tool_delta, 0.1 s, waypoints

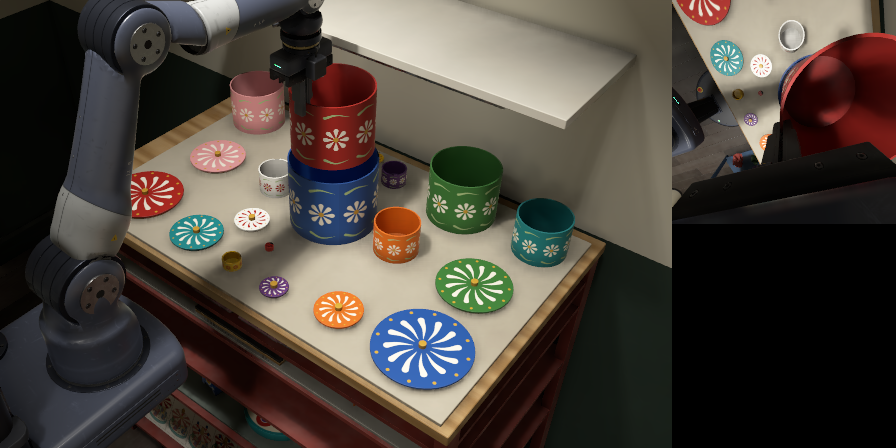R -59 730 1213, -1 100 2, 66 -1 75, 2. Base. Camera 1038, 0 64 77, 100 0 0

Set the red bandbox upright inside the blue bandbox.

R496499509501500500498 B501500500
